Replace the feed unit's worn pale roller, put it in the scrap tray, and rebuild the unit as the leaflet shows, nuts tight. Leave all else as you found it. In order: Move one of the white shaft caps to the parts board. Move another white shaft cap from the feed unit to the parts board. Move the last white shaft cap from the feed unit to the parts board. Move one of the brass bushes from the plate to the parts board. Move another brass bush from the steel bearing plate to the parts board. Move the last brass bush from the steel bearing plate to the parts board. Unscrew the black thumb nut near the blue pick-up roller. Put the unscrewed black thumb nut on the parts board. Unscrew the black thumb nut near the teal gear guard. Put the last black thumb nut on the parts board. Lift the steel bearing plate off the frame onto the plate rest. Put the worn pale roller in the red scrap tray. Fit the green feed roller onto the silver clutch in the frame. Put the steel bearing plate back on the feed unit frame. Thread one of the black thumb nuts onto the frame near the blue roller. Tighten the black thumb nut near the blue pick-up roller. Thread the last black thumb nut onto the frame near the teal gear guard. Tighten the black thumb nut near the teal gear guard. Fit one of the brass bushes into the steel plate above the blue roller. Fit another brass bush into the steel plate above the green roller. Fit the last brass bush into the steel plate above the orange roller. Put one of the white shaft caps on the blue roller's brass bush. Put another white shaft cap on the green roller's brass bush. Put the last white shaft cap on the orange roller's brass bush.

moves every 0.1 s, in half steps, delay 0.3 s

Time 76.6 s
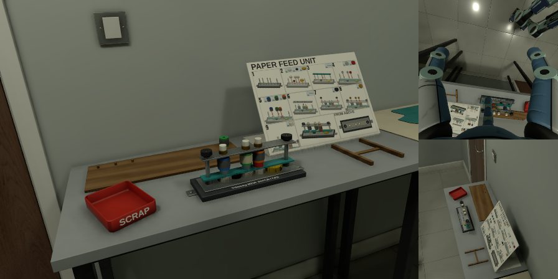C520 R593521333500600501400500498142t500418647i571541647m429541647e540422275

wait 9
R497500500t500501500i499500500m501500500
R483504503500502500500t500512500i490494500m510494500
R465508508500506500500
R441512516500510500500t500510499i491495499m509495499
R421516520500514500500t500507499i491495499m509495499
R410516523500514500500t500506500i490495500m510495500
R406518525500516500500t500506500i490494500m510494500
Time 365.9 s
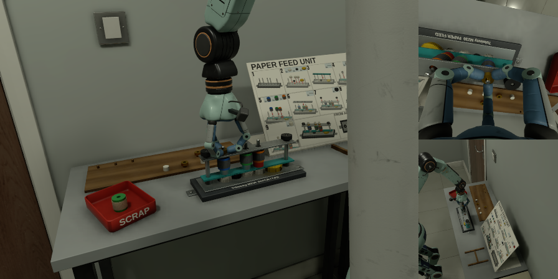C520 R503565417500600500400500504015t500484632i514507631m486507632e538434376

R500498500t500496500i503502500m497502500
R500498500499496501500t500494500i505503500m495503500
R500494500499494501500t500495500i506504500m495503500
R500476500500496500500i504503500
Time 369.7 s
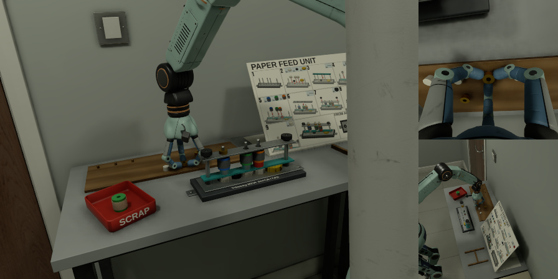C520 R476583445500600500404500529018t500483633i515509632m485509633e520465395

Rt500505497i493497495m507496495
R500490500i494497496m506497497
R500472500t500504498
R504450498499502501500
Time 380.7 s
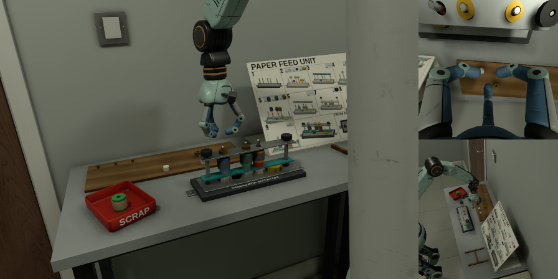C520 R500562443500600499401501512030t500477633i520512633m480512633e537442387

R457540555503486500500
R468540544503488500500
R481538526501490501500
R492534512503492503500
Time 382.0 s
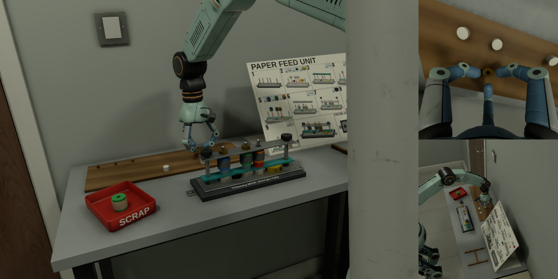C520 R484578463500600500400500493030t500477633i520512633m480512633e526470401

R500512500
hold
R500500500
hold
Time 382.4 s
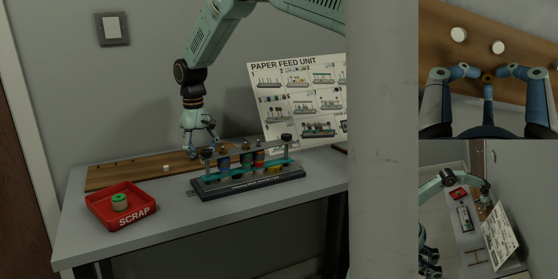C520 R484583463500600500400500493030t500477633i520512633m480512633e525473402

Rt500505500i495498500m504497500
hold
R499502501t500505500i495497500m504497500
Rt500504500i495497500m505498500
Rt500504500i496497500m505498500
Rt500501500i498498500m505498500
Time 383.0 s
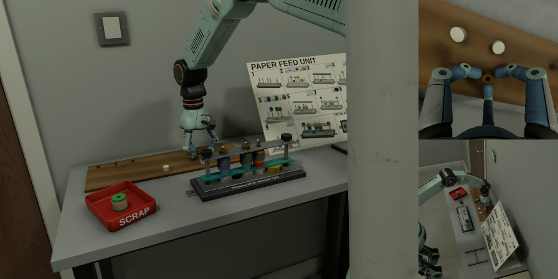C520 R484583463500600500400500493024t500480633i517510633m482510633e525473402

Rt500500498i497498497m502499498
Rt500502497i494497496m504497496
Rt500505496i492496494m507496494
hold
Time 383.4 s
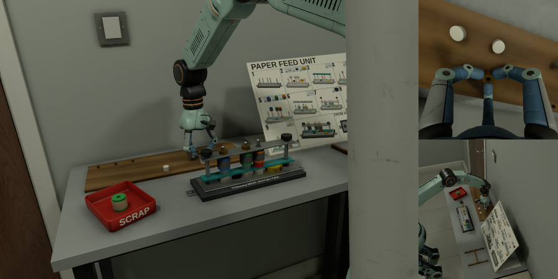C520 R484583463500600500400500493017t500483634i514508634m486508634e525473403

R500496500m506497496
R500482500t500504498
R503464500
R507444495i494496496
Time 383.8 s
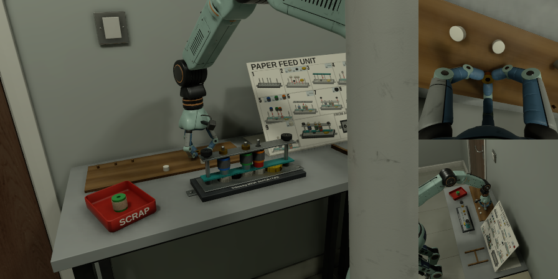C520 R484583463500600500400500493016t500483632i513508632m486507632e525473403

R515434487
R530440471
R545452454
R557458444
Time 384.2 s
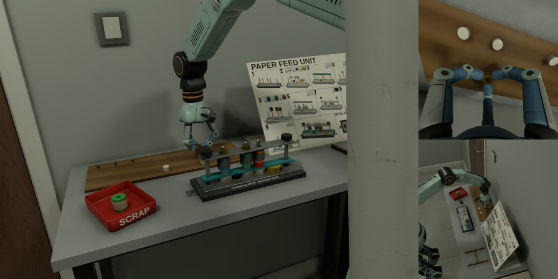C520 R485576463500600500400500493016t500483632i513508632m486507632e526468401

R566458435
R568460432
R568460432
R568460432
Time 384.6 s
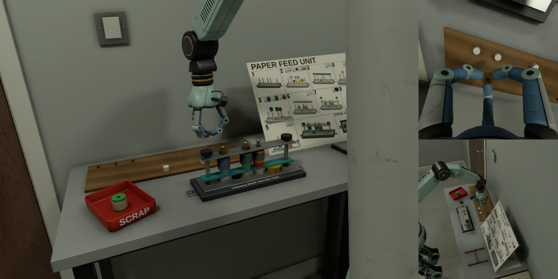C520 R494565454500600501400500493016t500483632i513507632m486507632e533452394

R567460434
R563464438
R556472446
R545496457
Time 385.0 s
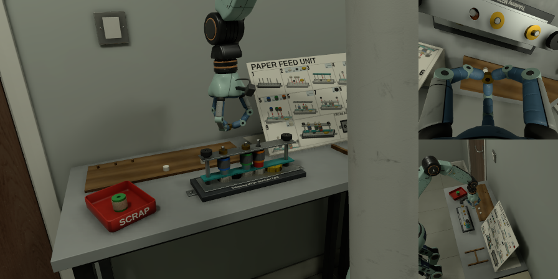C520 R510556439499600501400499493016t500483632i513507632m486507632e543436382

R534520466
R519534479
R507534493
R501522501
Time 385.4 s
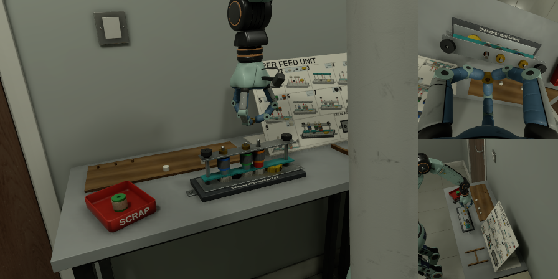C520 R522551428499600501400499493016t500483632i513507632m486507632e550427372

hold
R500500500
hold
R499502499
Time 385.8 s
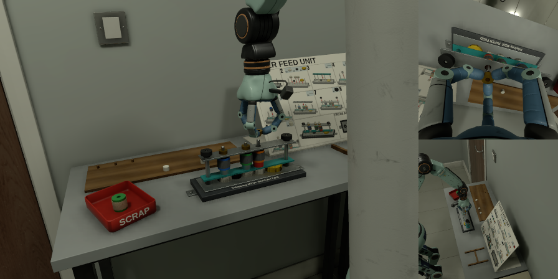C520 R525557425500600500400500493016t500483632i513507632m486507632e550429374

R499504499
R499508499
R500508497
hold
R500502500
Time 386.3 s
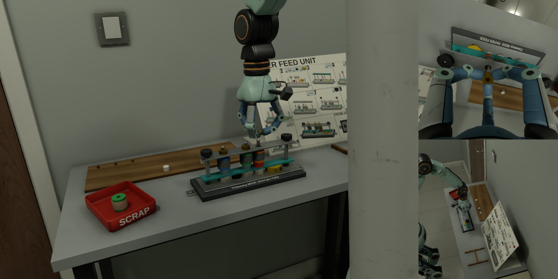C520 R525558425500600500400500493016t500483632i513507632m486507632e550429375

R499504501
R499504501
R500504500
hold
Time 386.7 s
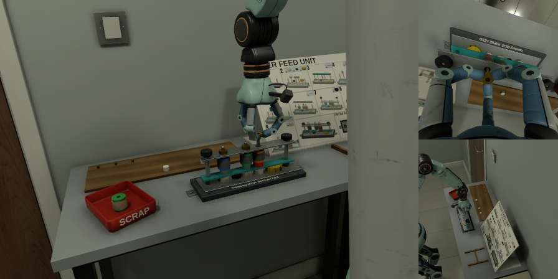C520 R525559425500600500400500493016t500483632i513507632m486507632e549430376

R500504500
R500508500
R500510500m506496497
R500512500
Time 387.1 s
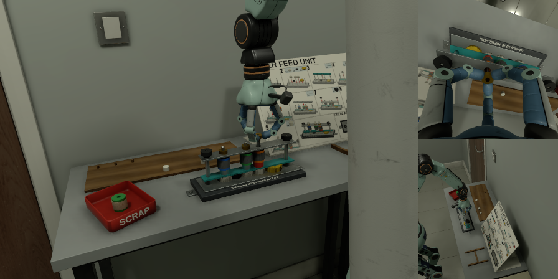C520 R525560425500600500400500493016t500483632i513507632m486507632e549430376

R500512500
R500510500
R500508500
R500506500
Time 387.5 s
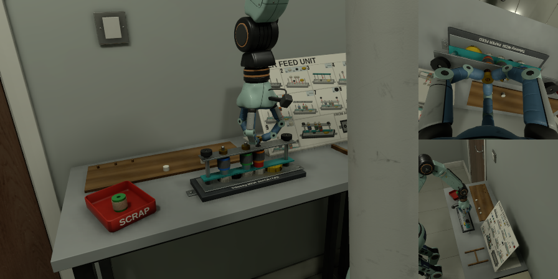C520 R525562425500600500400500493016t500483632i513507632m486507632e549431377

R500504500
R501506499
R501508499
R500500500
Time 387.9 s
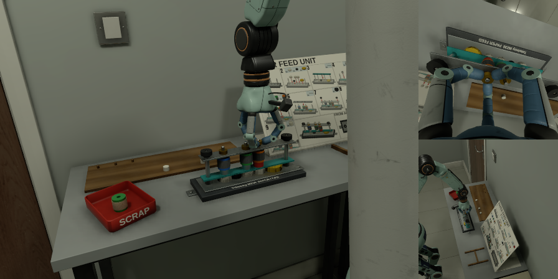C520 R525564425500600500400500493016t500483632i513507632m486507632e548432378

Ri495497498m506496496
hold
hold
hold
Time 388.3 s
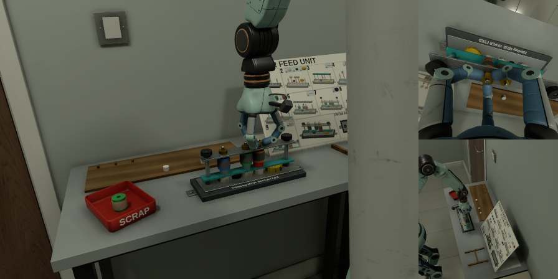C520 R525564425500600500400500493015t500483632i513507631m486507632e548432379

hold
R499500499509500503500i496497498m505497496
R497500500517500505500t500503499i497497499m504498497
R499500501519500506500
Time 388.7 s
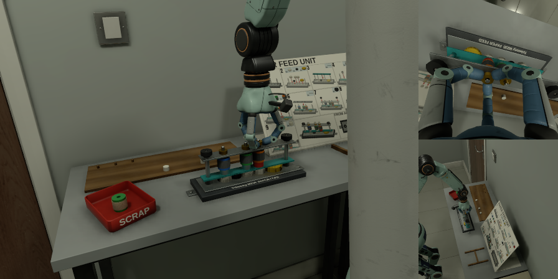C520 R525564425500600500400500493016t500483632i513507632m486506632e548432379

R499502501513500507500i497498498
R500502500500500511500t500503498
R500502500488498516500
R499502499479498514500t500504498m505497497
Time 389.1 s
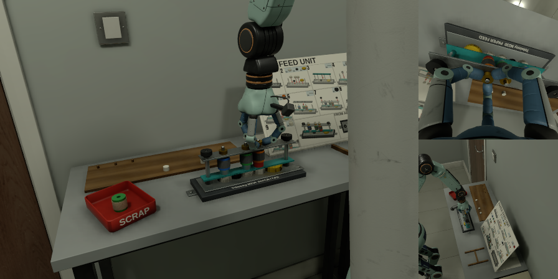C520 R525564425497599509400497493016t500483632i514507632m486507632e549430376

R499502499475498507500i496497498m505497496
R497502497474498495500t500505498i495497498m506497496
R498502496478498485500i495497497m507497496
R500502497485498478500
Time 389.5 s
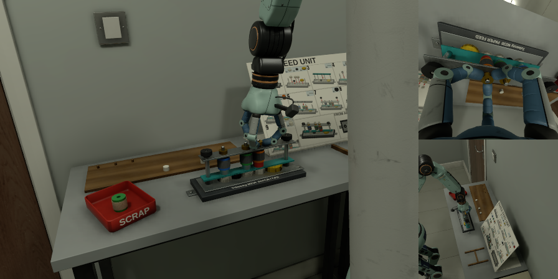C520 R524564425488599503401488493016t500483632i514507632m486507632e551431378

R503502497495500473500
R503502497506500473500
R501502499515498478500
R503500500522498485500
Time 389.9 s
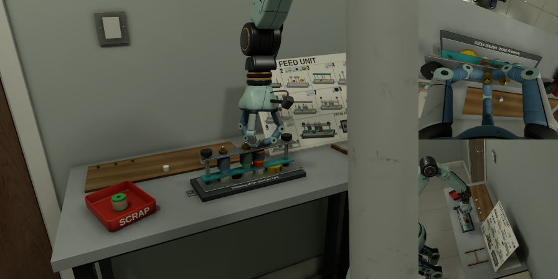C520 R524564425497599487400496493016t500483632i513507632m486506631e548434382

R503500500525498493500
R500500500526498505500
R499500501522498515500
R497500500515498522500
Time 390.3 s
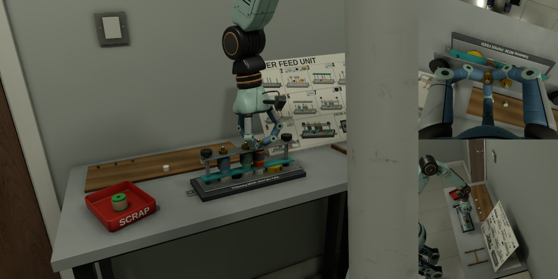C520 R525564425512599497401512493016t500483632i514507632m486507631e545434380

R499500501505500524500
R500500500493500513500
R500500500486500501500t500505497m505496497
R499500499483500495500
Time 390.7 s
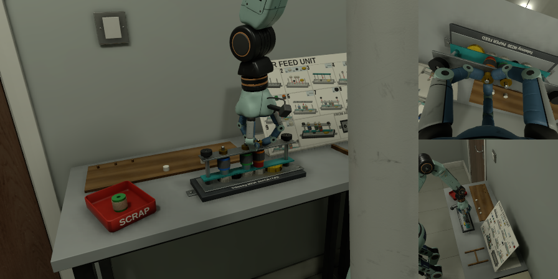C520 R525564425502599512400503493016t500483633i514507631m486507632e547430376

R500500500486500495500
R500500500491500497500
Rt500504497i496498498m505497497
Rt500503498i497498499m504497498
